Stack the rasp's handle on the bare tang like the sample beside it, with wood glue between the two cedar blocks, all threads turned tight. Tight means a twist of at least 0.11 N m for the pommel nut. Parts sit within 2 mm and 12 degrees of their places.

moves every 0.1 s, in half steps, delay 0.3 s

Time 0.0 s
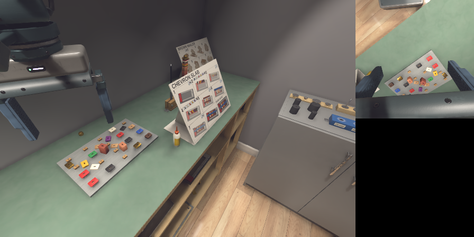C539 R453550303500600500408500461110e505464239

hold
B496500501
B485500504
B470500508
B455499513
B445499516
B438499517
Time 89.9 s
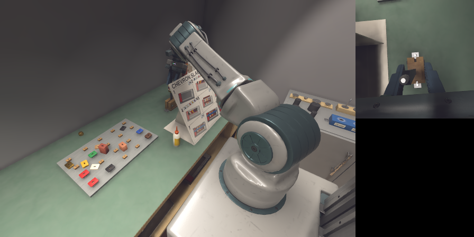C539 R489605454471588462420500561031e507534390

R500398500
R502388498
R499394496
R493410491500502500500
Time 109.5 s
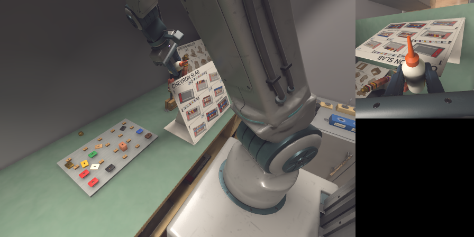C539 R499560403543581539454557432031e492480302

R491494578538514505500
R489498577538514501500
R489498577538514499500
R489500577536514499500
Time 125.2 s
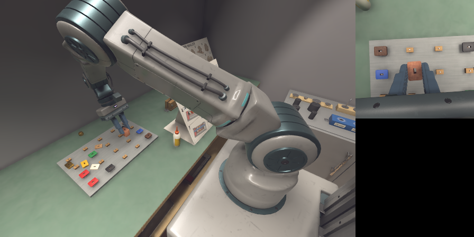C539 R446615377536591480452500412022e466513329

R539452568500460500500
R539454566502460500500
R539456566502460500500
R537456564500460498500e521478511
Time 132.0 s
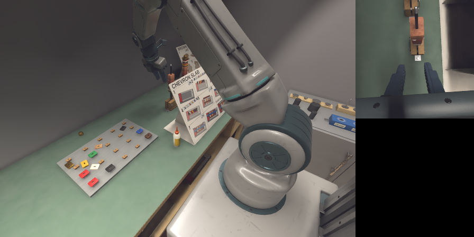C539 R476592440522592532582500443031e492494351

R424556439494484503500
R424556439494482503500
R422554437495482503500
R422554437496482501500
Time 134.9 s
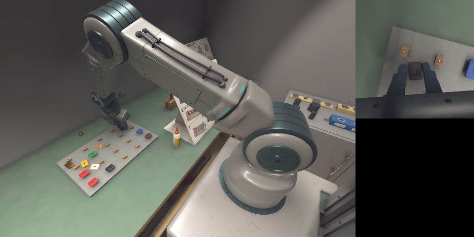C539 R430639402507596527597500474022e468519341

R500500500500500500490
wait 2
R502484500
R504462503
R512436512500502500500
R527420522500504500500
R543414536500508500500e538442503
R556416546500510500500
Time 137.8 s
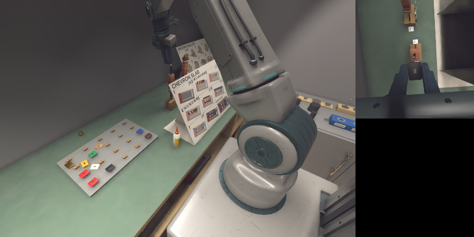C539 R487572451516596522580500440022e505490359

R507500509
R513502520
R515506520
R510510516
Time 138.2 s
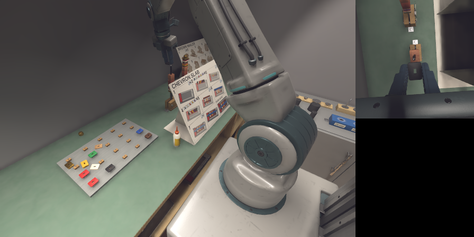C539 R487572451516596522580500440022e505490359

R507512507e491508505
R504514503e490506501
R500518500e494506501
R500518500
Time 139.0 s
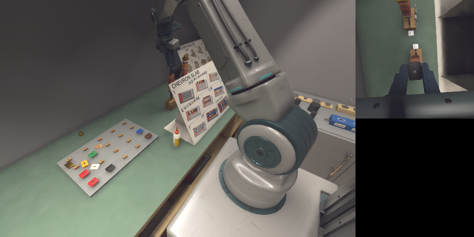C539 R490576455516596522580501440022e505493362

R500504502
hold
R501504504
R502504502
R500502498
R500504498
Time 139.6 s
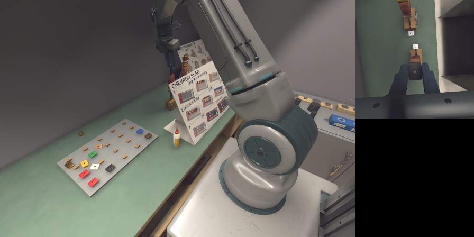C539 R490577455516596522580500440022e504493362

hold
hold
hold
R500512500
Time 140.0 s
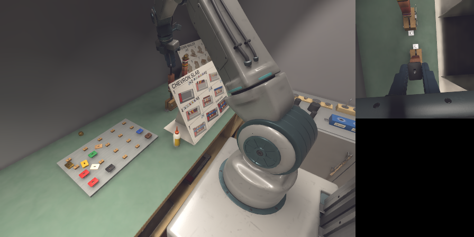C539 R490578455516596522580500440022e504493362

R500528500
R500540500
R500540500
R500532500
R500524500
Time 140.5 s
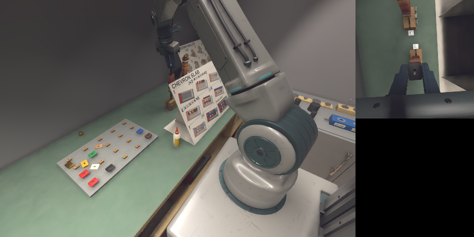C539 R490581455516596522580500440022e504494363

R500516500
R500510498
hold
hold
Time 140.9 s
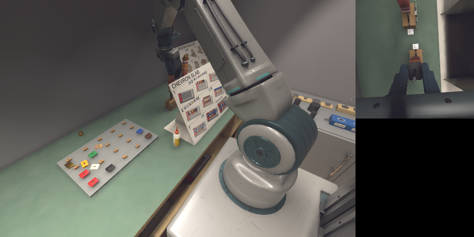C539 R490587455516596522580500440022e503496365

R500502500
hold
R500502500500500500510
R500502500500500500509
hold
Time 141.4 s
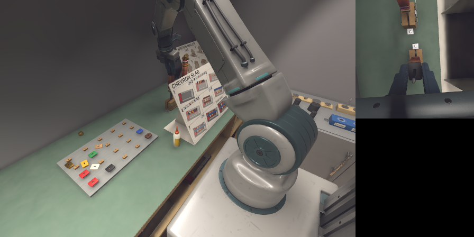C539 R490588455516596522580500440022e503496365

hold
R498498498
R490492486
R478486471500500500508
R459484448
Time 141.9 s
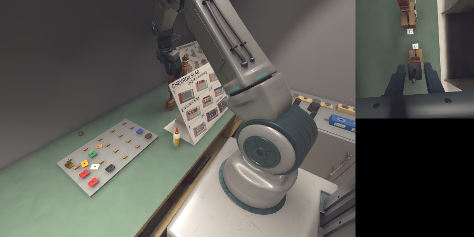C539 R490588455516596522580500440031e503496365

R442490427498502502500
R433502414
R432514412495504503500e469486449
R430526411495506503500e468494455
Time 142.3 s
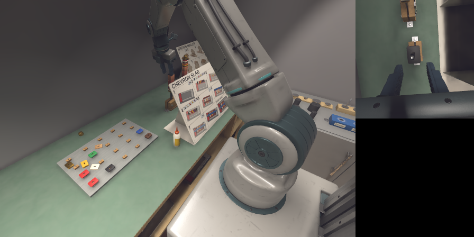C539 R484586448516596522580501440039e501493360

R430534411494506503500e469498459
R430536411493506505500
R432536412493506505500
R431536414495506505500
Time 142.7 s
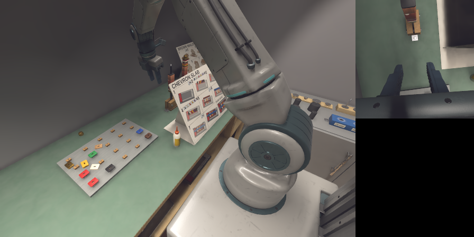C539 R469590427514597518577500437039e494490348

R432538412493506505500
R430536411493506505500
R429536413493506505500e467512465
R429536413495506505500e467514463
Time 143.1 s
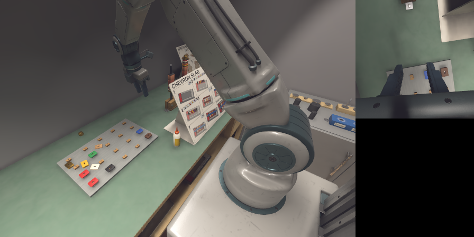C539 R457597411512598515575501434039e490490343

R432538412495506505500e469516465
R432536412493506505500e470518468
R432536412493504505500
R429536413493504507500
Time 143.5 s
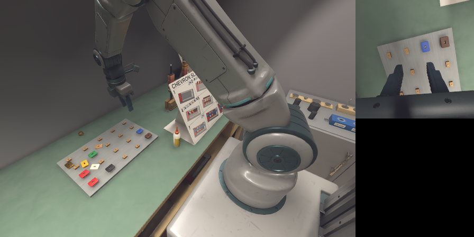C539 R442604393509599510572500430039e484492336

R431536414495506507500
R432536412495506505500
R432536412495506505500
R430538411495506505500e465534463
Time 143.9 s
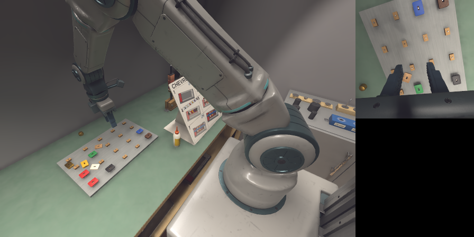C539 R427613373505600505569500427039e476498328

R433540416495504505500e465538461
R440550425495504505500
R452560441
R471556464497502504500
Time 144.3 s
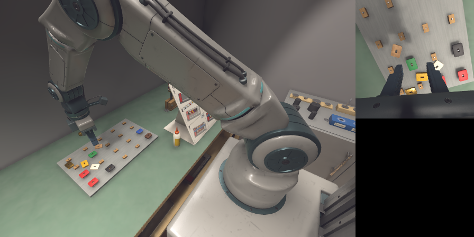C539 R413621355502600502566500425039e469505320

R488544484
R498522498
R502508500
hold
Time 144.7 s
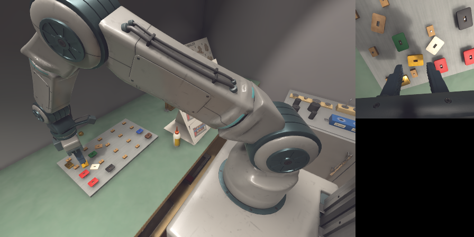C539 R406631346500600500565500424039e464513318

hold
R502512500
R502526500
R502530500
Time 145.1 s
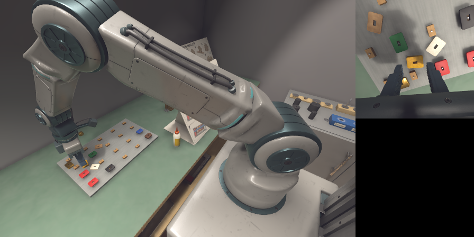C539 R406632346500600500565500424039e464513318

R500524500
R502516500
R500510500
R500504500
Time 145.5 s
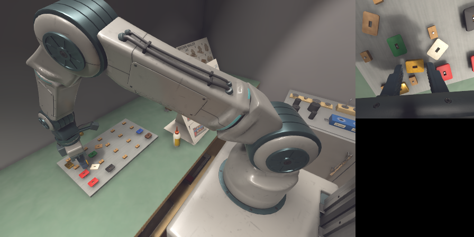C539 R407637346500600500565500424039e463516319

hold
R500500500500500500484
hold
hold
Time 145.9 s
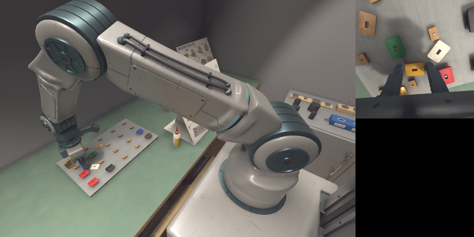C539 R407639346500600500565500424039e462517319

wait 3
R500480500500500500490
R503460505
R515436520500504500500
R531426539500510500500
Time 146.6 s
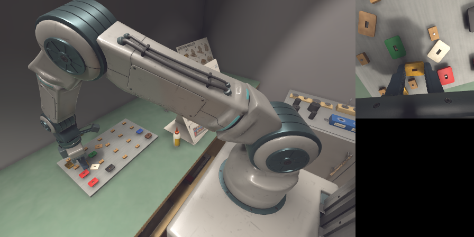C539 R407639346500600500565500424030e462517319

R544426561500518500500e536444515
R556436575500524498500e535452521
R561446581500528498500e536458529
R563452586500528500500e536464533
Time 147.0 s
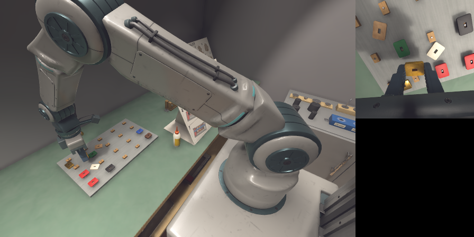C539 R410626351499600500561500421030e469506321

R564454588500530500500e534468533
R564456588500532500500e532472531
R565456586500532500500e530476530
R565456586500532500500
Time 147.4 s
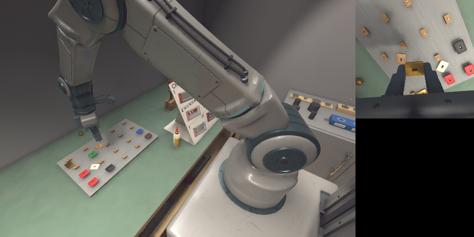C539 R421616366500600500547500412030e474500325

R565454586500534500500
R565454586500534500500
R564456588500534500500
R563456586500534500500
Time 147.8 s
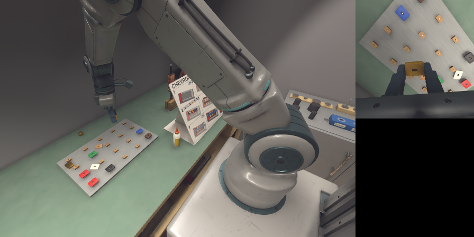C539 R436606386500600500523500403030e482493334

R562456588500536500500e518498531
R563456586500534500500
R563456586500534498500
R565454586500534500500
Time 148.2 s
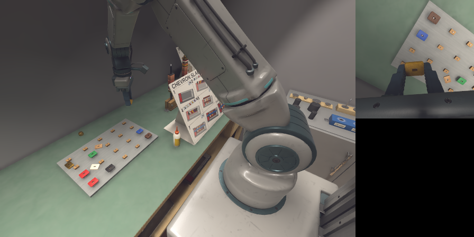C539 R448597404499600500499500400030e488491340

R564454588500534500500
R565456586500532500500
R563456586500530500500
R563456586500530500500e517522549
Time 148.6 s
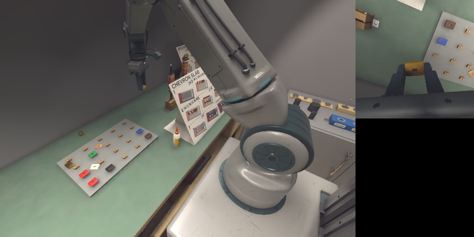C539 R461587421500600500474500403030e492492349

R565456586500530500500
R563458586500528500500
R558462579502524500500
R551470568502520500500
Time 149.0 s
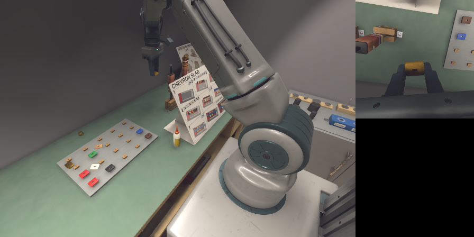C539 R474578439500600500454499411030e496496359

R534490545
R518508527500504500500
R505512511
R502506502
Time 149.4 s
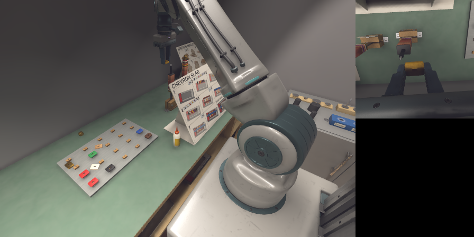C539 R484572453500600500441500419030e501500367

hold
hold
R507500495
R514502490
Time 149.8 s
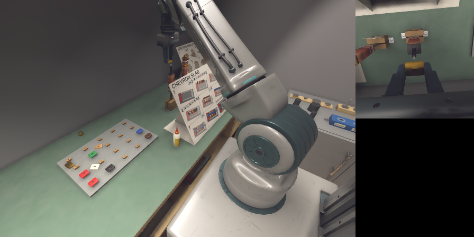C539 R486573457500600500440500420030e502503371

R514504488
R509510491
R505514497
R502516498
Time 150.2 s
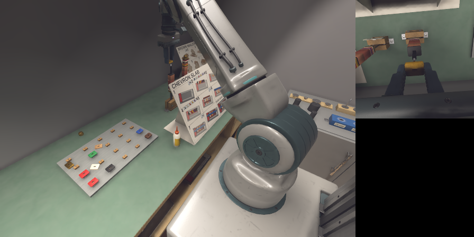C539 R488573455500600500440500420030e502501369

R502516500
R500516500
R500512500
hold
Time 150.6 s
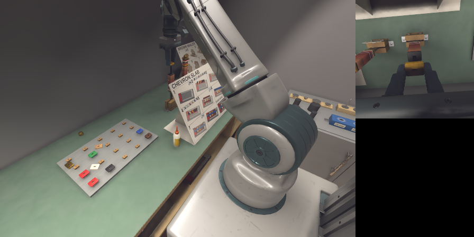C539 R489576455500600500440500420030e502501369

hold
hold
R500512500
R500526500
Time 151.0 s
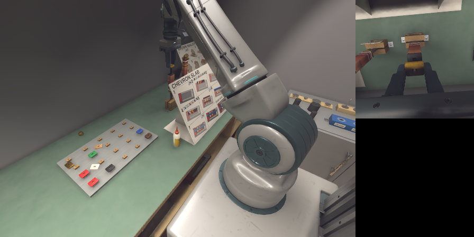C539 R489578455500600500440500420030e502501369

R500536500e487514504
R500536500
R500530500
R500522500
R502514500
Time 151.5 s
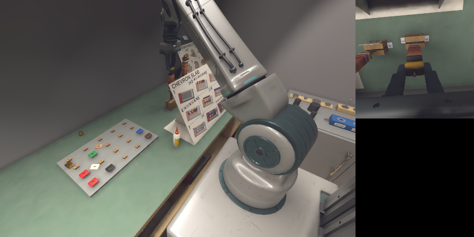C539 R489583455500600500440500420030e500504370

R500510500
hold
R500502500
hold
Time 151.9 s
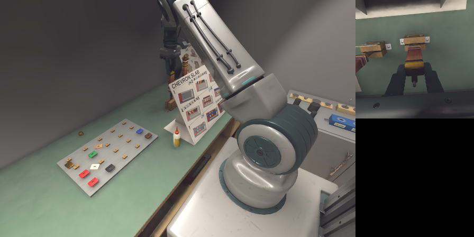C539 R489587455500600500440500420030e500505370

hold
R500502500500500498510
R500502500500500498509
R500502500500500500500
hold
R500488500
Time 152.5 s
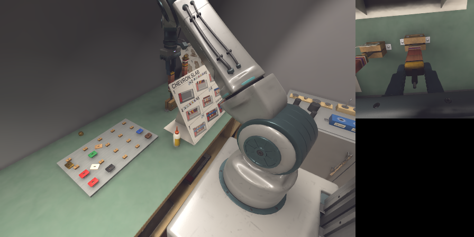C539 R489588455500600500440500420037e499505371

R500472500
R500448500
R500428498
R492426487498498500500
